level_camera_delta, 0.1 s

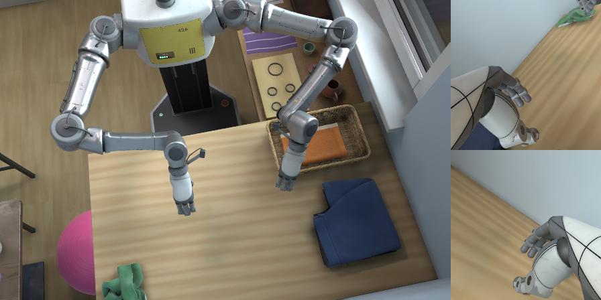R -176 1363 364, 1 100 -7, 10 -8 -99, 44, tips 14 21 134, 25 81 135, 6 81 135, -11 81 131. L 158 1359 449, -5 100 -6, 27 7 96, 47, tips 13 -19 134, 25 -83 136, 7 -83 135, -12 -83 132. Base. Camera 1534, -3 92 38, 100 4 0

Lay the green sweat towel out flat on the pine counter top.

R461501468499493500501t500499500i500500500m500500500r500500500 L500499500500500500501t500500500i500501500m500500500r500501500 B500500500
